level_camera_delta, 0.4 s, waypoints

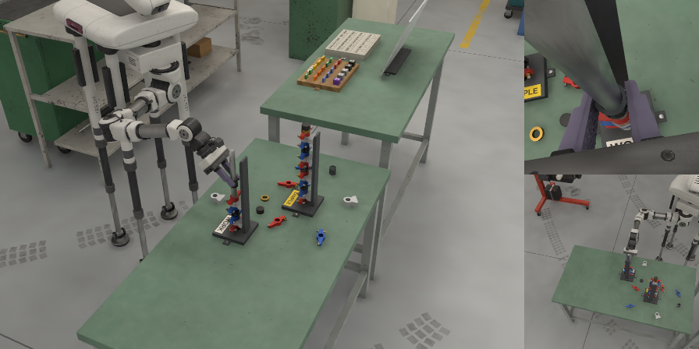R -116 1130 1563, 63 71 -31, -44 -1 -90, 26. Base. Camera 1354, -1 58 82, 100 2 0

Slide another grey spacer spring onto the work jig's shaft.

R500540500500500500474 B500500500
